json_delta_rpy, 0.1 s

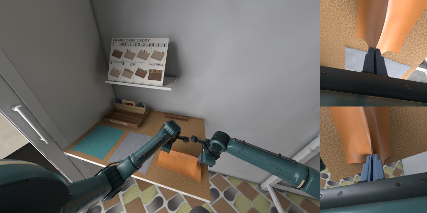R 488 -78 83, 18 16 -97, 98 -2 18, 2. L 494 117 85, 18 17 -97, -98 3 -18, 2. Base. Head 18 33. Camera 114 28 628, 80 26 -55, 31 -95 0

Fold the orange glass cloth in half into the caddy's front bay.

{"right": {"position": {"x": 0.7, "y": 0.5, "z": 8.6}, "rotation": {"roll": 0.0, "pitch": -1.4, "yaw": 0.0}, "grip": 0.00}, "left": {"position": {"x": 0.5, "y": -0.6, "z": 9.0}, "rotation": {"roll": 0.0, "pitch": -1.3, "yaw": 0.0}, "grip": 0.01}}
